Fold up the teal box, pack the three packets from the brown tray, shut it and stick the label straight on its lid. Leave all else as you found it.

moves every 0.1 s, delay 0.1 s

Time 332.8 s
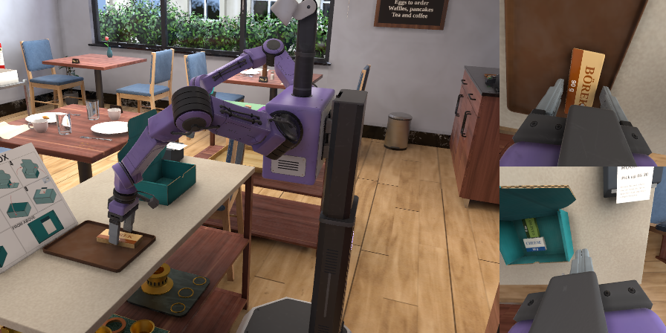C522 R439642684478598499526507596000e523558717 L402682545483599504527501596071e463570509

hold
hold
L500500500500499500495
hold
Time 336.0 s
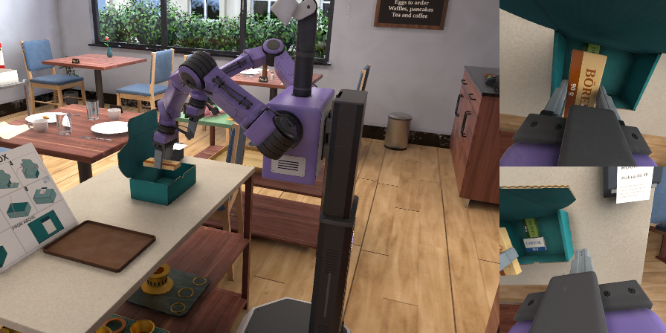C522 R439642684478598499527507596000e523558717 L420655635484599505534501594054e461556566

L514509561
L511507547
L507504530
hold
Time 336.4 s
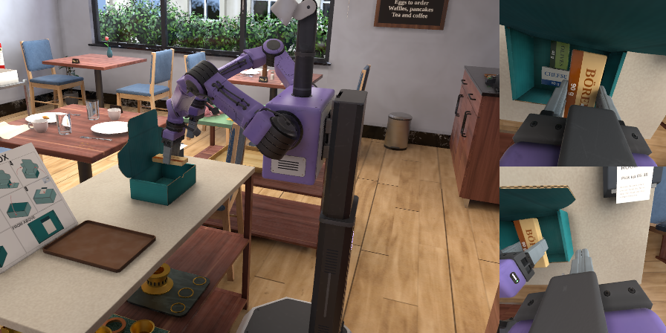C522 R439642684478598499527507596000e523558717 L423658654484599505534500594054e463564582

hold
hold
hold
hold
L495510502500500500490
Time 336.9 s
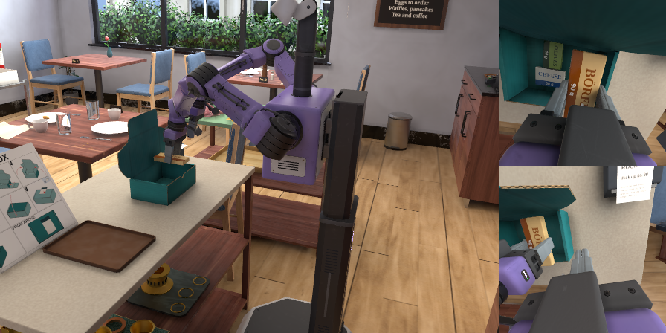C522 R439642684478598499526507596000e523558717 L424658656484598506534500594054e464566585

L491523503
L491539504
L493549503
L496550502
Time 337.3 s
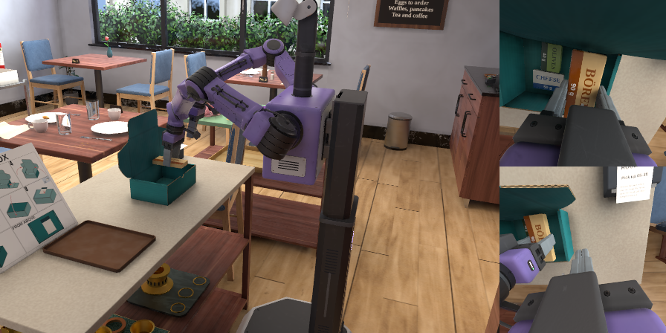C522 R439642684478598499527507596000e523558717 L422663657484599506533500594054e462570586

L499545501e496529510
L500535500e496524506
L501527500
L500519500
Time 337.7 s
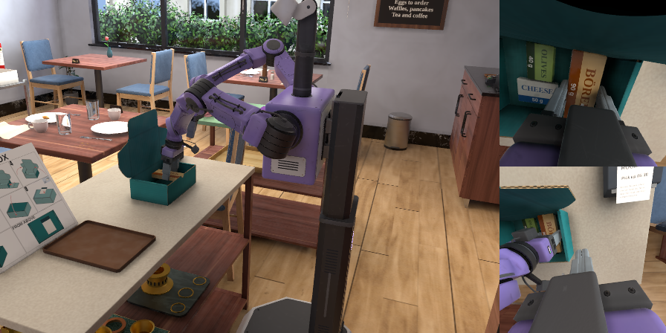C522 R439642684478598499527507596000e523558717 L421678658484599506534500594054e461580590

L500513500
L500508500
L500504500500500500510
L500501500500500500508
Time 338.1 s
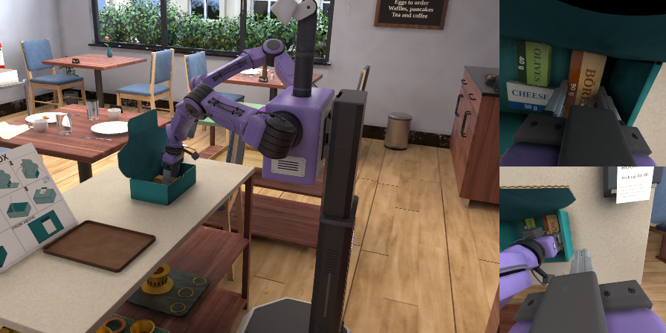C522 R439642684478598499526507596000e523558717 L421683658484598506534500594054e461584591

hold
hold
L500498499
L500488499
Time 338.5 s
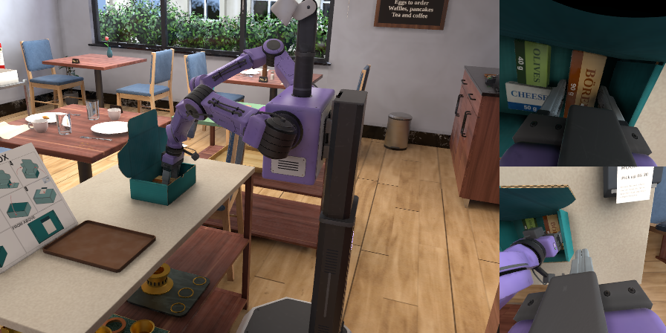C522 R439642684478598499527507596000e523558717 L421683658484598506534500594062e461584591

L501475499
L504457499
L508444497
L513434495e507453483
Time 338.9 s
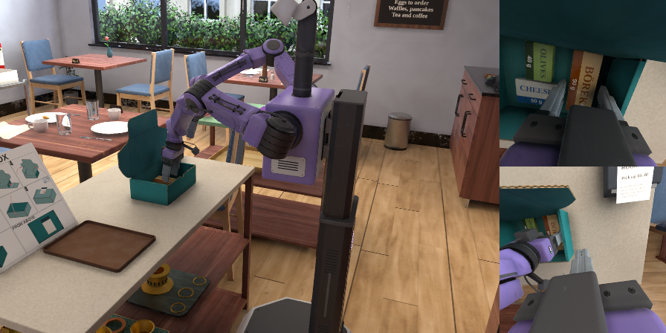C522 R439642684478598499527507596000e523558717 L421676657483598506534500594062e461579590

L516433490500500500482e509450478
L512444474e506451467
L506459455501500500500e502453455
L500471438502500500500e499457443
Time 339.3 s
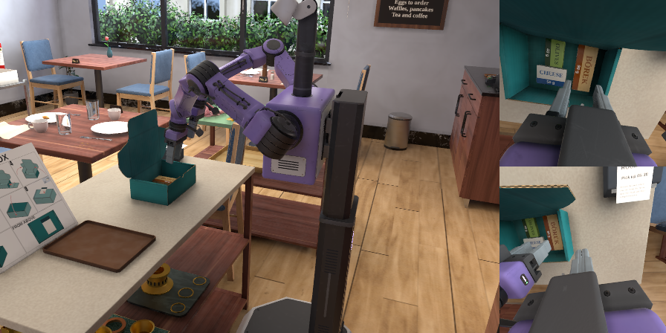C522 R439642684478598498526507596000e523558717 L425656654483598506534500594044e464564583

L497477428503500499500
L496478423503500499500
L497479423503500499500
L498480427503500500500e508476430
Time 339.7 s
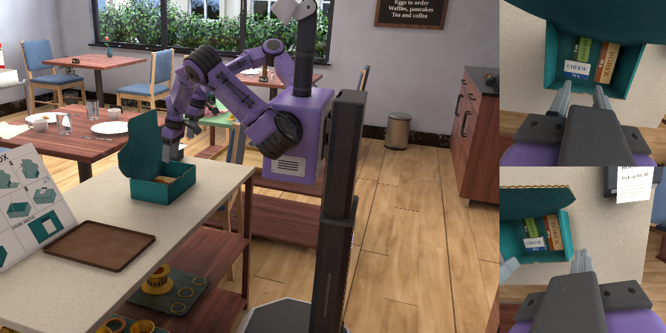C522 R439642684478598498526507596000e523558717 L425649632483598510534496594044e465551565

L499482434e509483434
L499485446502500500500
L498489457
L499493473
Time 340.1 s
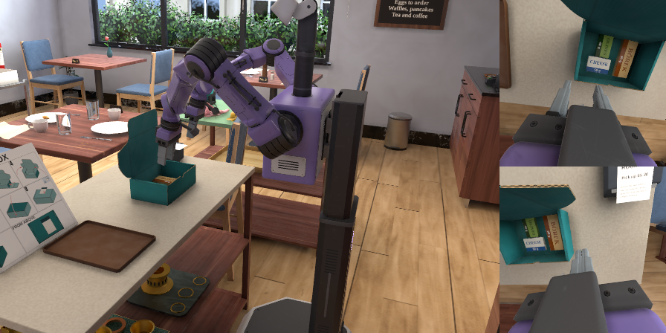C522 R439642684478598499526507596000e523558717 L426643612482597513534493594044e468545544

hold
hold
hold
hold
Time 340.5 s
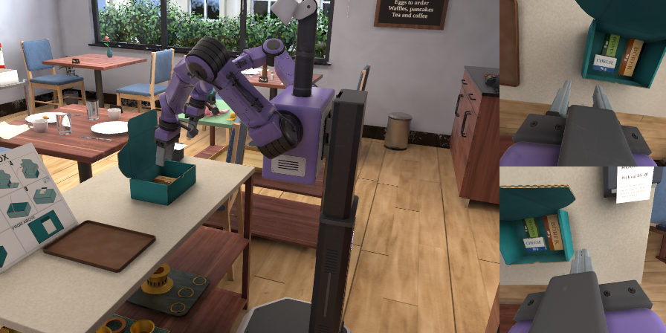C522 R439642684478598499527507596000e523558717 L426642607482598513534493594044e470544538

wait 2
R500499500
R500495500e500496500 L500495500e500496499
R500487500e500487500 L500487500e500488499
R500477500e501478500 L500477500e500479499
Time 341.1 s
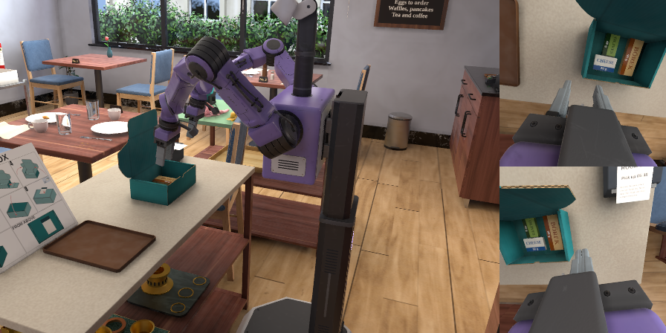C522 R439642684478598499526507596000e523558717 L426641607483598513534494594044e470544538

R500468500e501471500 L500468500e501472498
R501464500e502468499 L500465500e502469498
R500466500e501469500 L500466500e502469499
R500469500e501470500 L500469500e501470500
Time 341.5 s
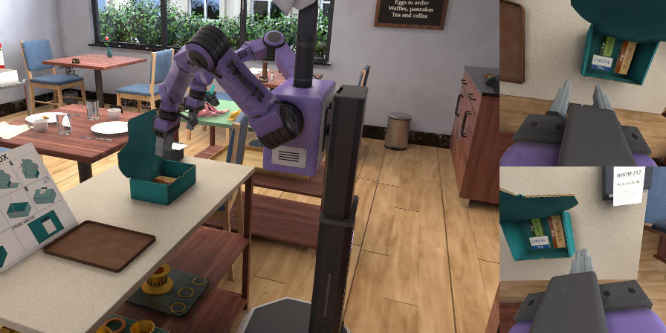C522 R439632684478598499526507596000e523550716 L425632607482598513534493594044e470536537

R500474500e499472500 L500473500e500471501
R500480500e498475501 L500480500e498474502
hold
hold
